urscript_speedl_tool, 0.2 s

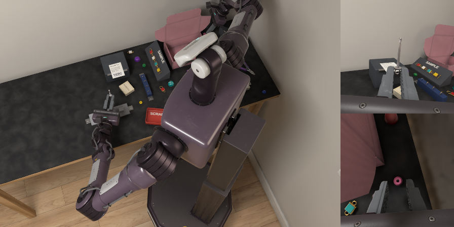R 229 1472 1239, -43 90 -11, -19 3 98, 29. L -242 1378 761, 12 -4 99, 99 0 -12, 11. Base. Camera 1521, 2 90 45, 100 -2 0

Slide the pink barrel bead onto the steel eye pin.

speedl(in_tool([-0.004, 0.001, 0.066, 0.00, 0.00, 0.00]), a=5) # right
rq_move(189) # right
speedl(in_tool([0.000, 0.000, 0.000, 0.00, 0.00, 0.00]), a=5) # left
rq_move(255) # left
set_base([0.000, 0.000, 0.00])
